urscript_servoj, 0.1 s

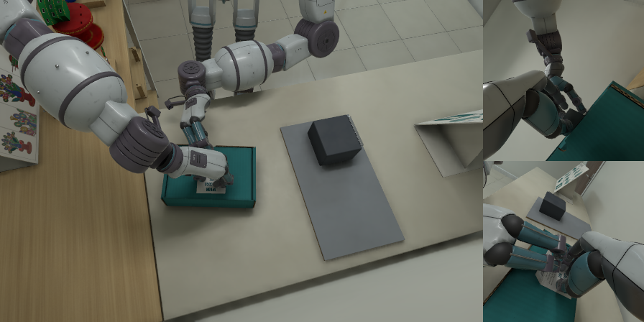R joints 88 30 -95 79 110 -50 -53, 714 9 916, 0 0 -100, 0 100 0, 18, tips 21 39 153, 30 78 155, 6 78 155. L joints 32 17 -62 102 109 79 -114, 658 3 933, 78 44 -44, -54 11 -84, 25, tips 22 -35 154, 30 -81 155, 6 -81 154. Torso joints 547. Base. Camera 977 76 1633, -40 2 -92, -4 100 4
servoj([1.5291, 0.5180, -1.6554, 1.3809, 1.9162, -0.8706, -0.9276]) # right
rq_move(217) # right
set_thumb([0.021, 0.039, 0.153]) # right
set_index([0.030, 0.078, 0.155]) # right
set_middle([0.006, 0.078, 0.155]) # right
servoj([0.5653, 0.3024, -1.0834, 1.7747, 1.8937, 1.3802, -1.9810]) # left
rq_move(201) # left
set_thumb([0.022, -0.035, 0.154]) # left
set_index([0.030, -0.081, 0.155]) # left
set_middle([0.006, -0.081, 0.154]) # left
set_torso([0.547])
set_base([0.000, 0.000, 0.0000])

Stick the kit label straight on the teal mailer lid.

servoj([1.5258, 0.5173, -1.6553, 1.3773, 1.9173, -0.8698, -0.9317]) # right
rq_move(214) # right
set_thumb([0.021, 0.038, 0.154]) # right
set_middle([0.006, 0.077, 0.154]) # right
servoj([0.5656, 0.3040, -1.0824, 1.7770, 1.8943, 1.3799, -1.9827]) # left
rq_move(204) # left
set_thumb([0.020, -0.036, 0.153]) # left
set_index([0.030, -0.081, 0.154]) # left
set_middle([0.006, -0.080, 0.154]) # left
set_base([0.000, 0.000, 0.0001])
